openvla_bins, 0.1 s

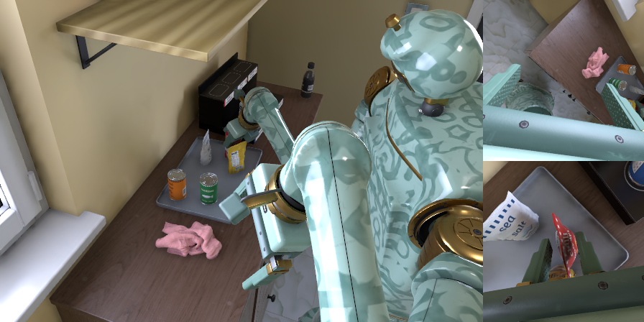R -27 -60 1227, -38 42 82, 74 -40 55, 33. L 3 115 574, -43 55 71, -20 -83 52, 110. Base. Camera 1609, 5 -77 -63

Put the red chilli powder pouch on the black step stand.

128 130 130 128 127 127 77 128 128 128 128 128 128 255 128 128 128
